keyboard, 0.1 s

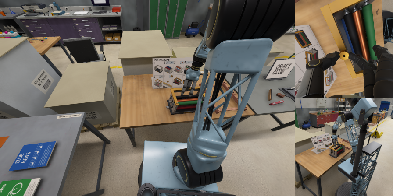R 338 597 594, -1 100 -1, -30 -2 -95, 21, tips 0 -23 175, 30 94 176, 0 21 178, -30 94 176. Base. Head 3 52. Camera 769, 0 79 62, 100 0 0

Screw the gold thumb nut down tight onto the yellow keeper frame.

> a1 r1 s1 q1 x15 thumb 0 -13 8 middle 0 19 14
